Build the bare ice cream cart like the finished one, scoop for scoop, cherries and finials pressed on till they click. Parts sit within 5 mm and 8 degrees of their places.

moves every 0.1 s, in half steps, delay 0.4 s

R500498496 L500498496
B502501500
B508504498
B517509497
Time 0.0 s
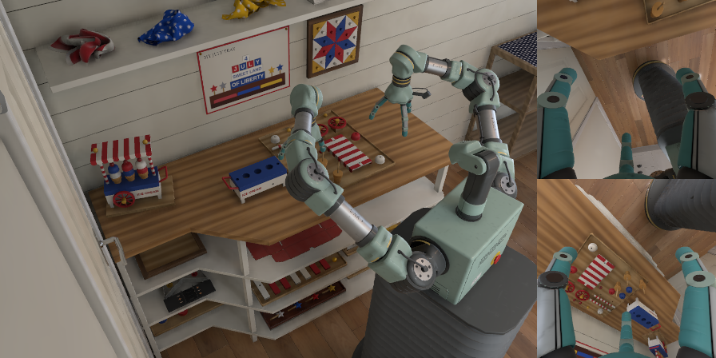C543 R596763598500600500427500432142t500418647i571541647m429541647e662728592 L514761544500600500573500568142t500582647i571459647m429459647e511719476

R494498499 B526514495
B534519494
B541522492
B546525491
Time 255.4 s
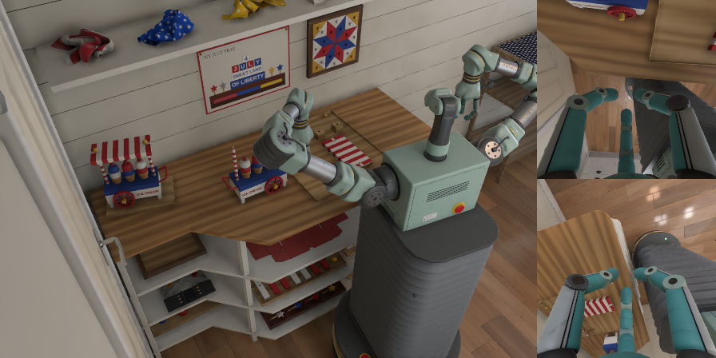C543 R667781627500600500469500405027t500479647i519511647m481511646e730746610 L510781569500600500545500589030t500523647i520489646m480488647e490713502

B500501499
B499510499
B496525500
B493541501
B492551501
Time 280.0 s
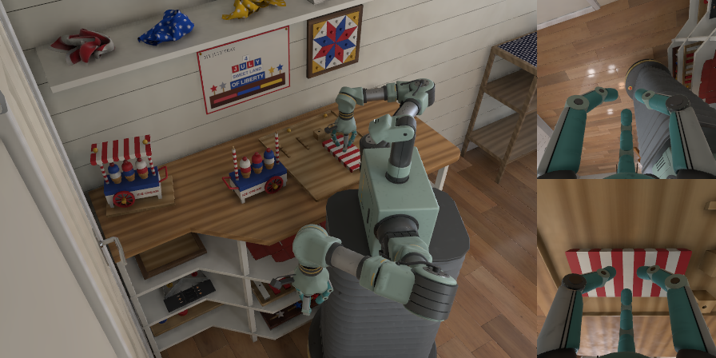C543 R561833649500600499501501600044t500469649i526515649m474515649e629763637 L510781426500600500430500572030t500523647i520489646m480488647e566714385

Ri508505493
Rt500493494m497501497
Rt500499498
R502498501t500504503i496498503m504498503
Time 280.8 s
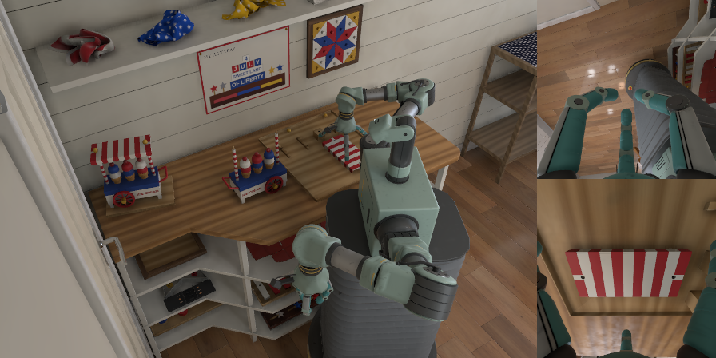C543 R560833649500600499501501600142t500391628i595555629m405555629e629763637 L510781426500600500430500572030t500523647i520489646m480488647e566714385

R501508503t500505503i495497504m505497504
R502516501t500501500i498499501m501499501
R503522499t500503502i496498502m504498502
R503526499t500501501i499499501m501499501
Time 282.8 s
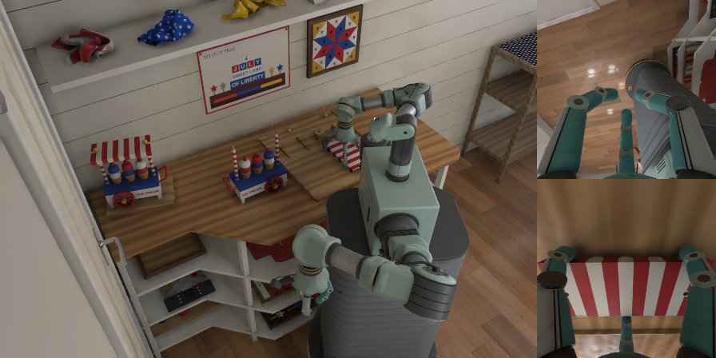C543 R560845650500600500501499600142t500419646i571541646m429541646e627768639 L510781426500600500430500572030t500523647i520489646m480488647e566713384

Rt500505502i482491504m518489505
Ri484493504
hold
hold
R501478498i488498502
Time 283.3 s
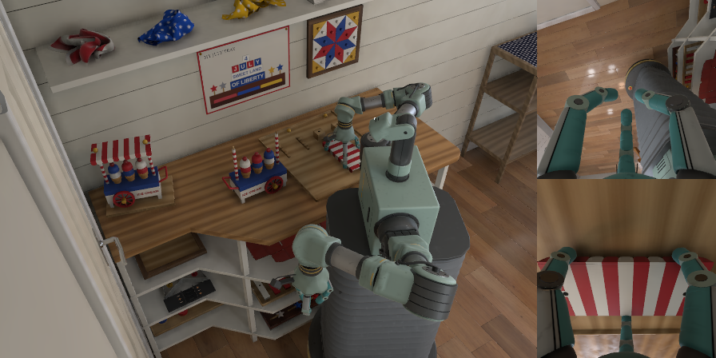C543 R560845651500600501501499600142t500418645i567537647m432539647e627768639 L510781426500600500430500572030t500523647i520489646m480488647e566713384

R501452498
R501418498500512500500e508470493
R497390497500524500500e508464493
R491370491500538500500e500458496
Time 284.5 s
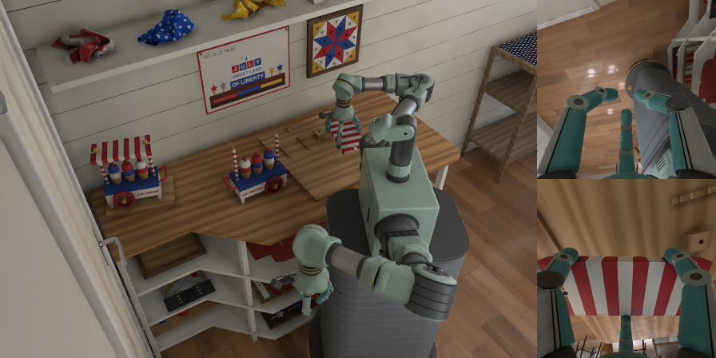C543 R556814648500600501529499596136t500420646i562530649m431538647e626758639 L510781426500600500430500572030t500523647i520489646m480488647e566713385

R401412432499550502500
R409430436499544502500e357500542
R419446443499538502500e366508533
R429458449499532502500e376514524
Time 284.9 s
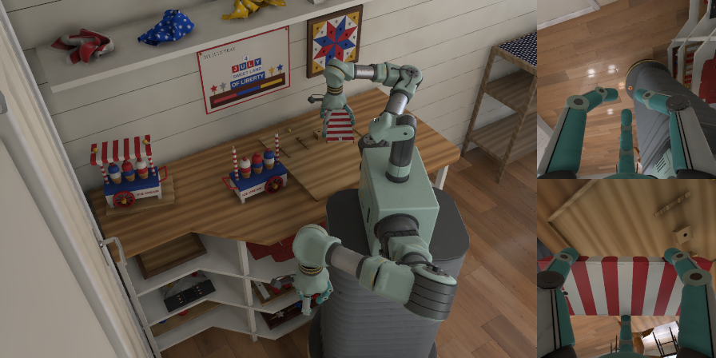C543 R545796641501600501554499584136t500420646i562530649m432538647e613752645 L510781426500600500430500572030t500523647i520489646m480488647e566713385

R438466454499530502500e390508515
R444472459499526502500e406498507
R449476463497524501500e425486501
R452480465497522501500e443468494
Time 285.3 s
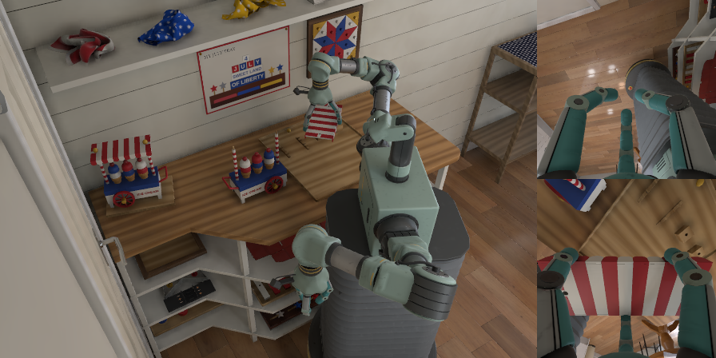C543 R530784631500600501573499569136t500420646i562530649m432538647e592751652 L510781426500600500430500572030t500523647i520489646m480488647e566713385

R452480467499522502500e452456489
R441480460500524500500e455428479
R423476447499532502500e441406466
R403476433499538502500
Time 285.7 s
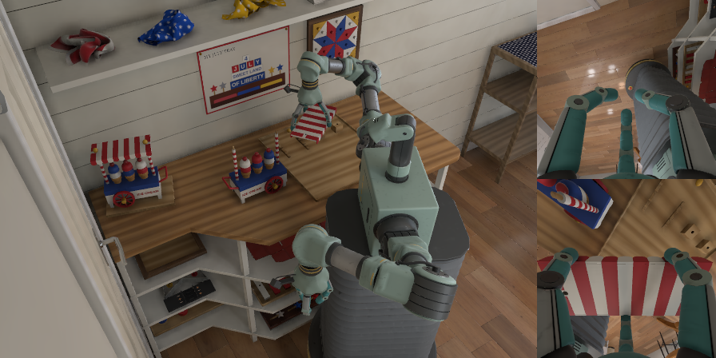C543 R521779625500600501582499557136t500420646i562530649m432538647e577751654 L510781426500600500430500572030t500523647i520489646m480488647e566713385

R387478421499546502500
R378484415499548502500
R375490414499550502500
R380498416499548502500
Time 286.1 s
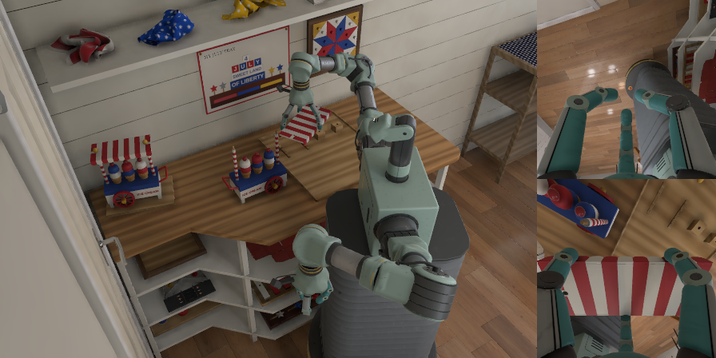C543 R512777620500600501589499546136t500420646i562530649m431538647e570741651 L510781426500600500430500572030t500523647i520489646m480488647e566713385

R392502424498544504500e392462439
R412506437498536504500
R435508455498528504500
R456510471499518502500
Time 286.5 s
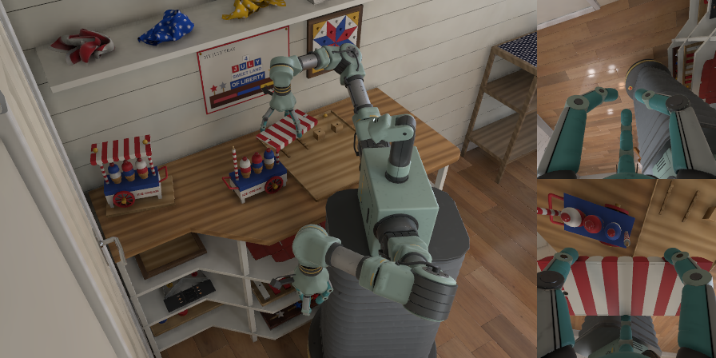C543 R494774608501600501597499523136t500420646i562530649m431538647e554726643 L510781425500600500430500572030t500523647i520489646m480488647e566713385

hold
hold
R499498497499502502500
hold
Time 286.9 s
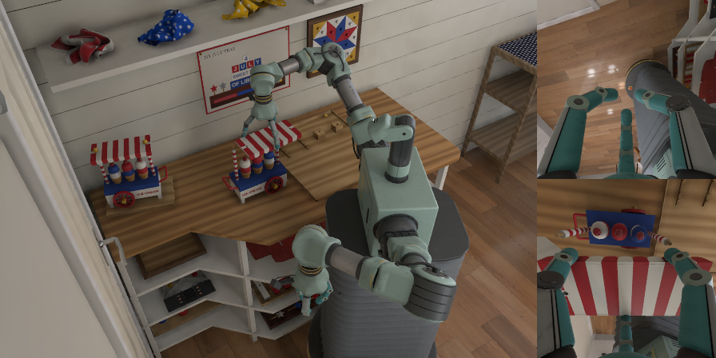C543 R479775598500600501600500502136t500420646i562530649m431538647e539721634 L510781425500600500430500572030t500523647i520489646m480488647e567713384

hold
hold
hold
hold
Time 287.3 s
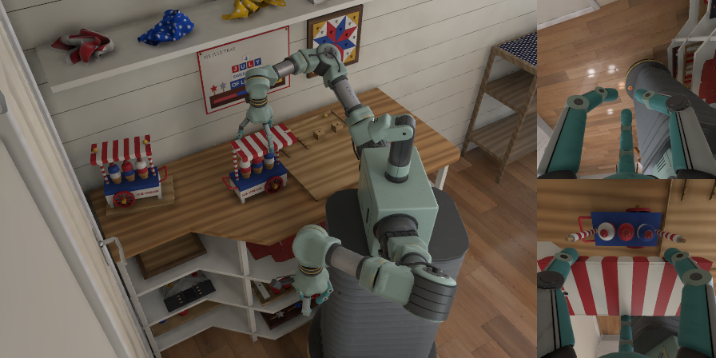C543 R476776596500600500600500497136t500420646i562530649m432538647e536721632 L510781425500600500430500572030t500523647i520489646m480488647e567713384

hold
hold
hold
R504496502
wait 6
R494496513
R487498527
R479500545499500497500
R474506556
R470512561
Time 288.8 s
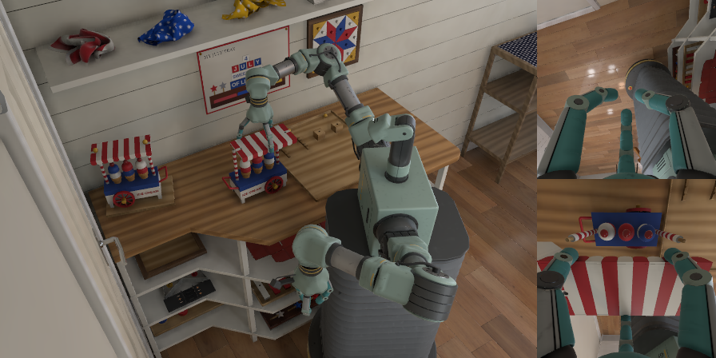C543 R476776596499600500600501497136t500420646i562530649m432538647e537721633 L510781425500600500430500572030t500523647i520489646m480488647e567713384

R471520559
R477526551
R482528540
R489526528
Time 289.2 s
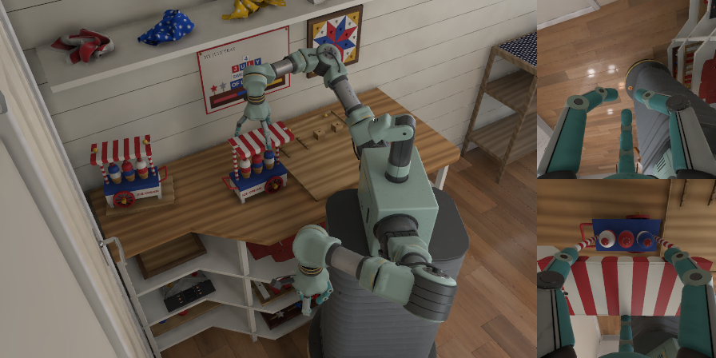C543 R473776601500600500600500497136t500420646i562530649m432538647e536721633 L510781425500600500430500572030t500523647i520489646m480488647e567713384

R492522516
R498514508
hold
R502500501
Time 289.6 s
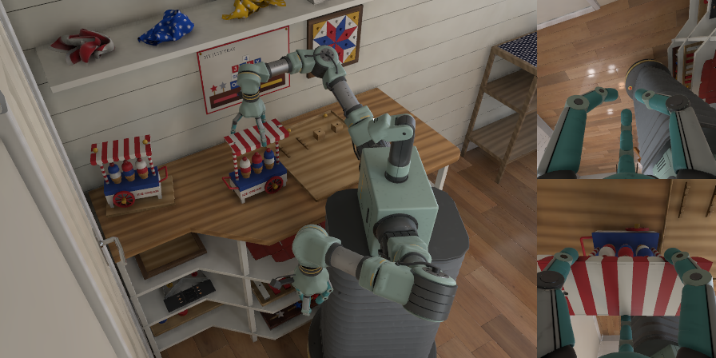C543 R469780609501600499600499497136t500420646i562530649m432538647e535723634 L510781425500600500430500572030t500523647i520489646m480488647e567713384

hold
hold
hold
hold
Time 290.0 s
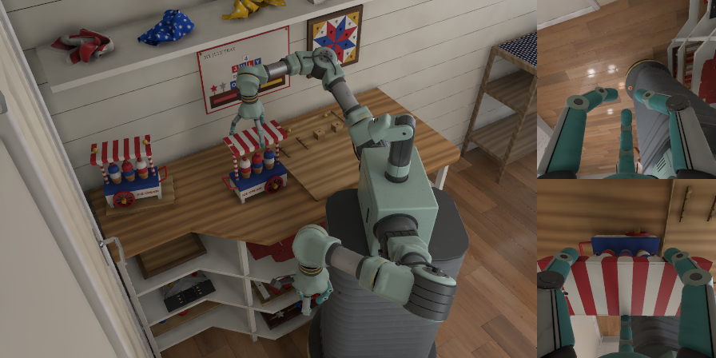C543 R468784611501600500600499497136t500420646i562530649m432538647e535725634 L510781425500600500430500572030t500523647i520489646m480488647e567713384

hold
R503500499
R503502499
R503506499497502501500
R503508499e495514506
R503510499e493516506
R503510499500500500500
hold
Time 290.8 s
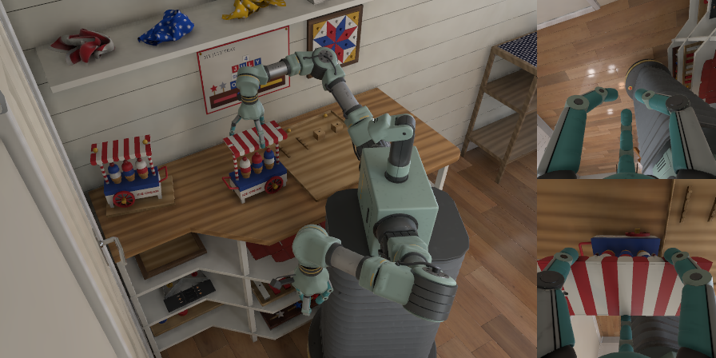C543 R468784611500600500600500497136t500420646i562530649m432538647e535725634 L510781425500600500430500572030t500523647i520489646m480488647e567713384

hold
hold
hold
hold
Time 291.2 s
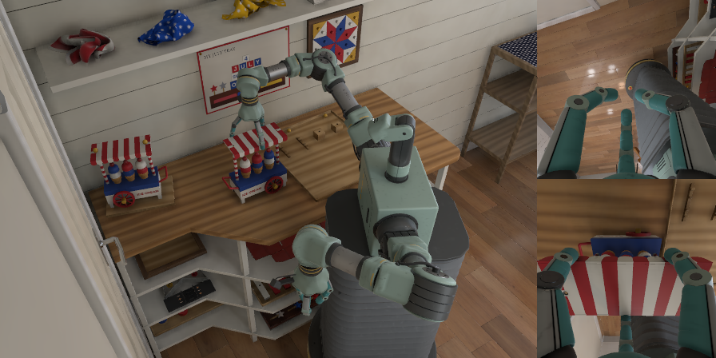C543 R468786611500600499600500497136t500420646i562530649m432538647e534727636 L510781425500600500430500572030t500523647i520489646m480488647e567713384

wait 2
R503502499
R503508499
R503510499
R502510501t500503501i489498502m517492504
Rt500501500i496501501m511495503
Rt500496499i507508498m500501500
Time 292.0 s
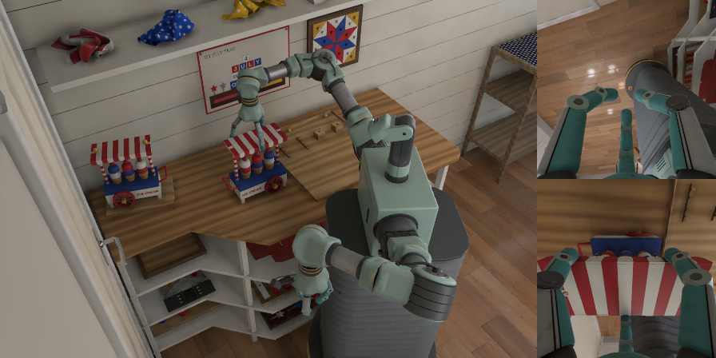C543 R468786611500600499600500497136t500420646i562530649m432538647e534728636 L510781425500600500430500572030t500523647i520489646m480488647e567713384

Rt500493498i514512495m493505497
Rt500493497i514513493m492506496
Ri509510494m493505496
Ri503505497m497502498
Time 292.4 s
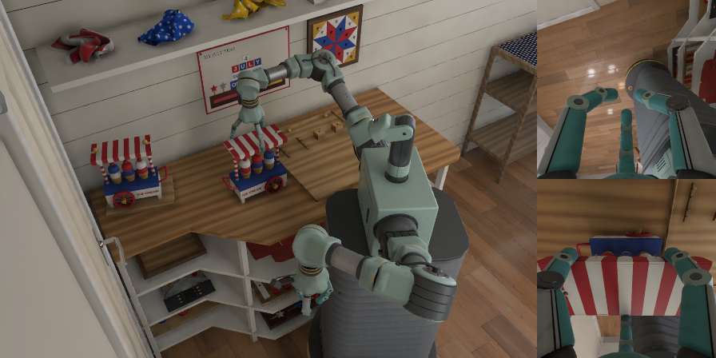C543 R468788611500600499600500497136t500419646i563530649m432538647e534728636 L510781425500600500430500572030t500523647i520489646m480488647e567713384

Ri500502500
hold
hold
hold
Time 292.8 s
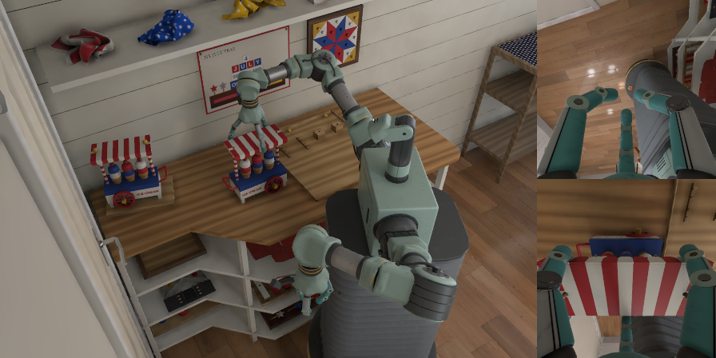C543 R468788611500600499600500497142t500412643i576542644m425544644e534729636 L510781425500600500430500572030t500523647i520489646m480488647e567713384

hold
R503480499
R503460499
R503442499
R507434499
R526444497
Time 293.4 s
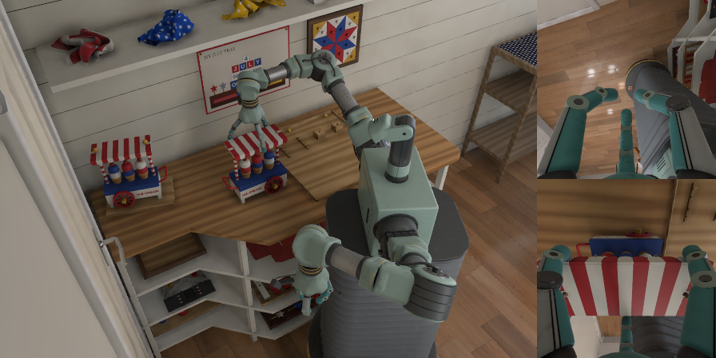C543 R468788611500600499600500497142t500412643i576544643m424544643e534729636 L510781425500600500430500572030t500523647i520489646m480488647e567713384

R550456497t500505503i495497503m503498502
R579470510t500513504i488493503m509495504e560504532
R601480529m509495503e579520548
R609490555i491494501m508495502
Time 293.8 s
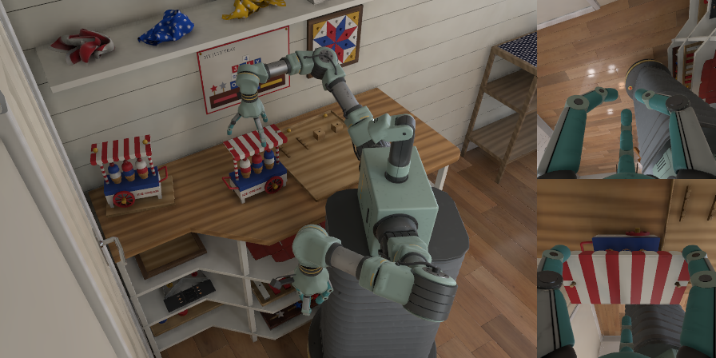C543 R468781611500600499600500497142t500412643i576544643m424544643e535725634 L510781425500600500430500572030t500523647i520489646m480488647e567713384

R607496574i490494500m511494501
R597506591t500501500i490494500m511494500
R586512599t500505500i490494500m510494500
R577518606t500509500i490494500m510494500
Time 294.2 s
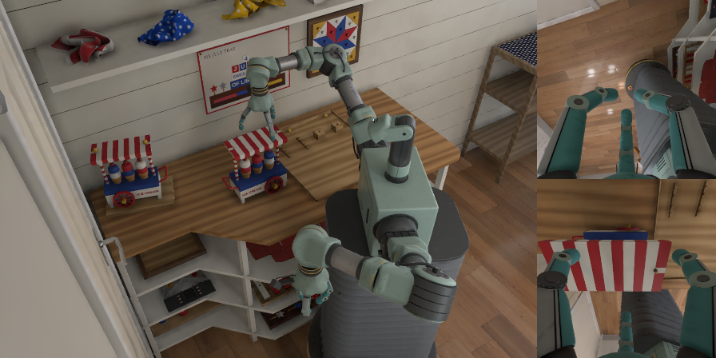C543 R479776613500600499600500497138t500423647i565538647m432539646e543724638 L510781425500600500430500572030t500523647i520489646m480488647e567713384

R571522610t500510500i490494500m510494500
R567528612t500509500i490494500m510494500e565564530
R561534616503500499500t500509500i490494500m510494500e559562525
R554540617t500509500i490494500m510494500e553556520
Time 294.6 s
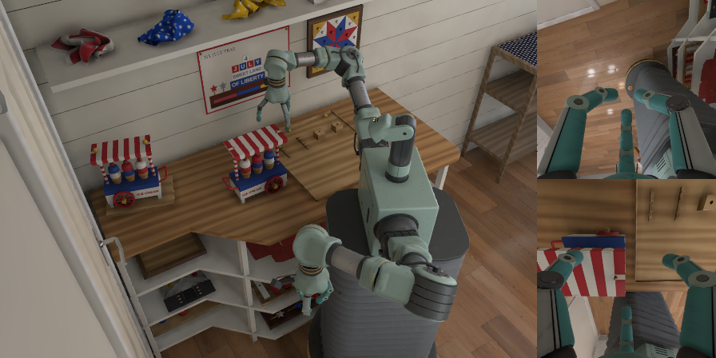C543 R494777627500600499600500497116t500428647i554531647m444532647e558732646 L510781426500600500430500572030t500523647i520489646m480488647e567713384

R549546617t500509500i490494500m510494500e544544514
R543552617t500509500i489494500m510494500
R539558617t500509500i489494500m510494500
R533564614t500510500i489494500m511494500
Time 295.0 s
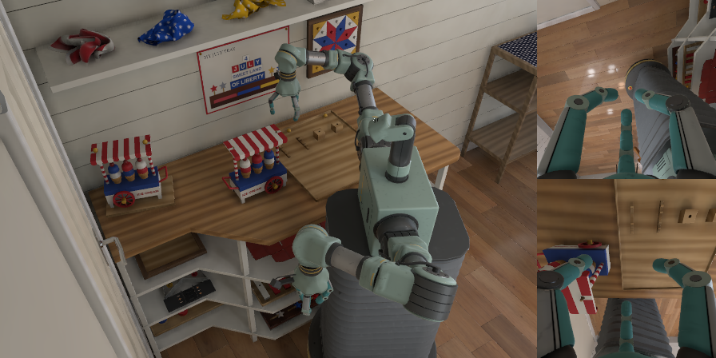C543 R503782644499600499600500497090t500440647i542524647m456525647e570742652 L510781426500600500430500572030t500523647i520489646m480488647e567713384

R526570611t500511500i489494500m511494500
R519576606t500512500i495497500m510494500
R511584600t500513500i496497500m505497500
R505590595t500513500i498499500m504498500
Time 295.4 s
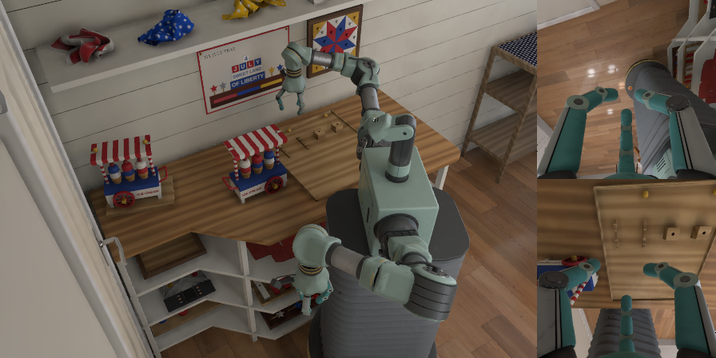C543 R509790662500600499600500497064t500452647i529517647m468518647e576748653 L510781426500600500430500572030t500523647i520489646m480488647e566713384

R497596587t500507499
R490602579t500504499i494497498m507496498
R483606569t500504500i499500500m501499500
R477608560t500504499i496498498m503498498
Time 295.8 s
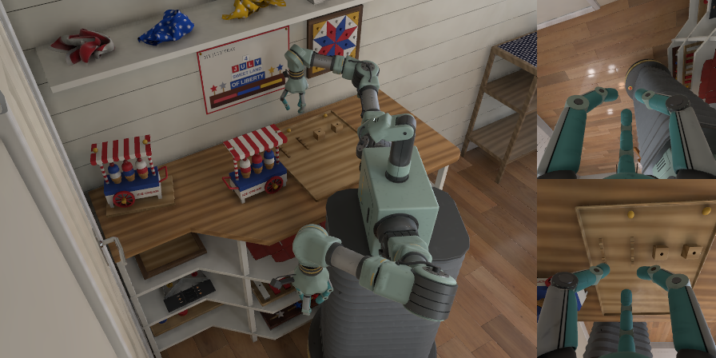C543 R512802678500600499600500497040t500467647i522512647m478513647e577752654 L510781426500600500430500572030t500523647i520489646m480488647e566713384

R473606549t500508498i493496497m507496497
R472596536t500502500i502501500m498501500
R473582525i504502502m496502502
R478562514
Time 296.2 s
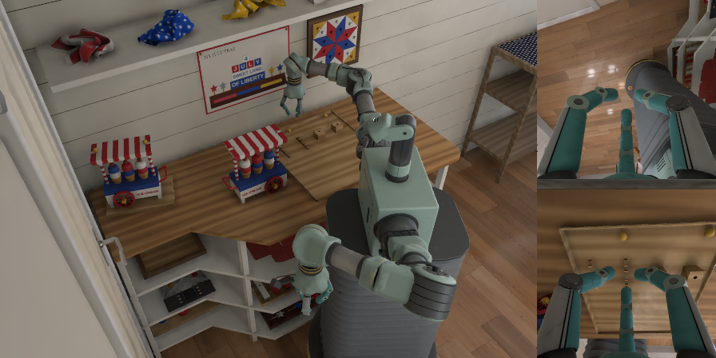C543 R510818691500600499600500497030t500474647i518511646m482511646e572760656 L510781426500600500430500572030t500523647i520489646m480488647e566713384

R482544509
R491526505
hold
hold
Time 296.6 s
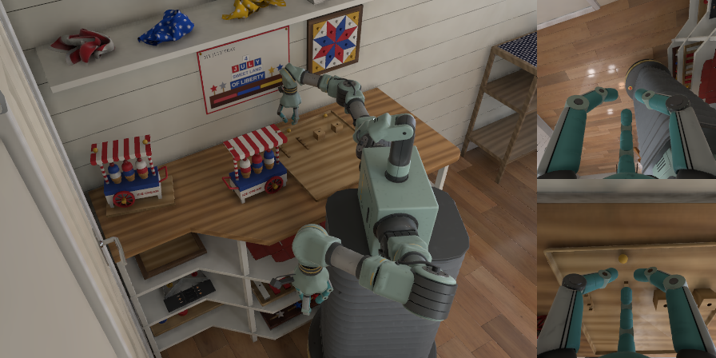C543 R505833697500600499600500497028t500477646i519511646m481511646e563772655 L510781426500600500430500572030t500523647i520489646m480488647e567713384

hold
hold
hold
R502496496
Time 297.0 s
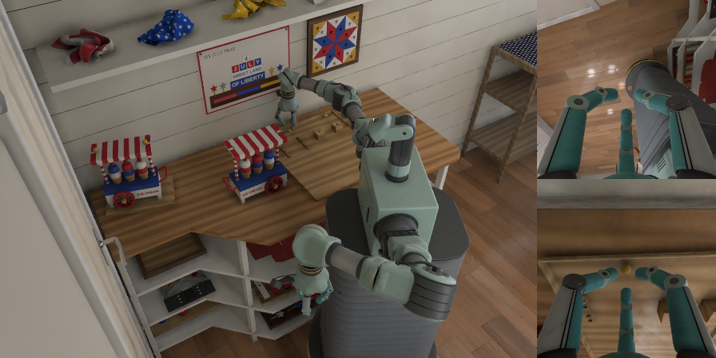C543 R503838698500600500600500497030t500477646i520512647m480511647e559777655 L510781426500600500430500572030t500523647i520489646m480488647e567713384

hold
hold
R502496496
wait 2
R503502495502502501500
R505508494
R505512494
R505516494
R504524495
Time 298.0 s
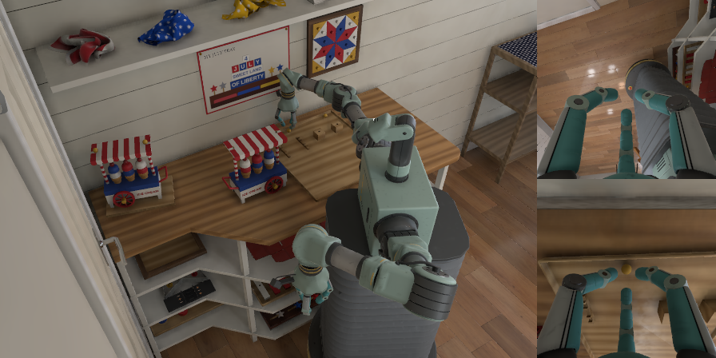C543 R503838698500600500600500497030t500477646i520512647m480511647e559778655 L510781426500600500430500572030t500523647i520489646m480488647e567713384

R503530497
R502530496
R503524497
hold
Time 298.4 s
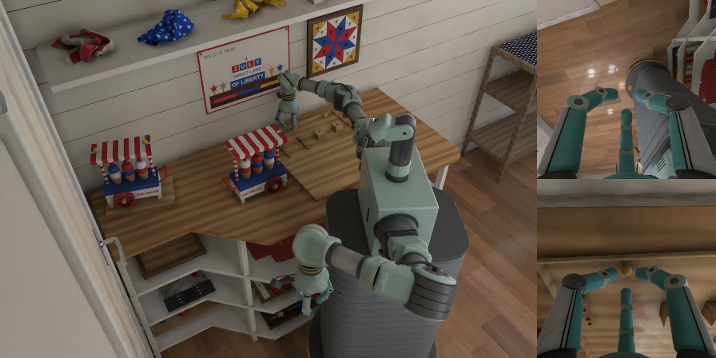C543 R504840697500600500600500496030t500477646i520512647m480511647e560777655 L510781426500600500430500572030t500523647i520489646m480488647e567713384

R503504497
hold
Rt500504500i496498500m504498500
Rt500511500i490494500m511494500
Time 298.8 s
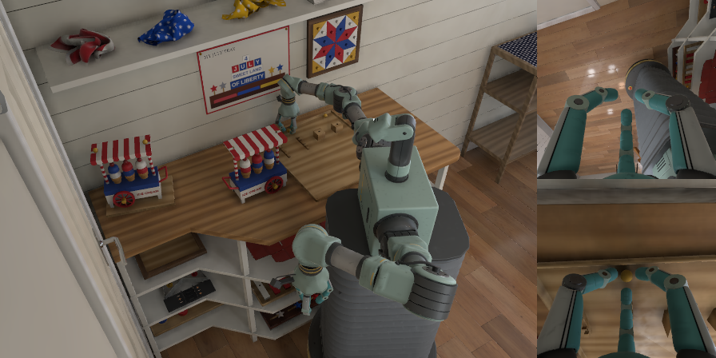C543 R504845697500600500600500496030t500477646i520512647m480511647e560779655 L510781426500600500430500572030t500523647i520489646m480488647e567713384

Rt500509500i492495500m508496500
Rt500504498i494496497m506497497
Rt500507496i489493493m511494493
Rt500512493i483490489m516491489
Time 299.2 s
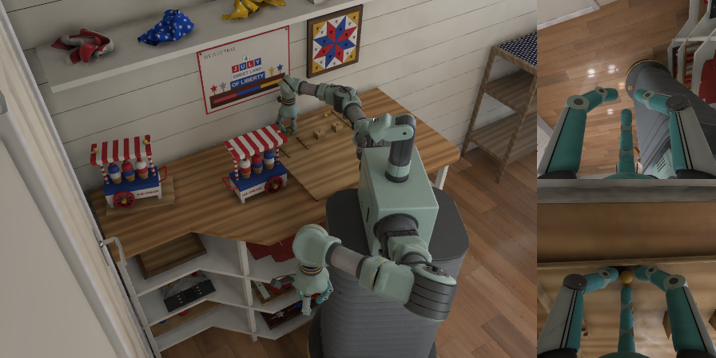C543 R504846697500600500600500496027t500479646i518511647m481511647e560779655 L510781426500600500430500572030t500523647i520489646m480488647e567713384

Ri484491491m515492492
Rt500510496i487493493m511494494
Rt500508497i490494495m508495496
Rm509495496
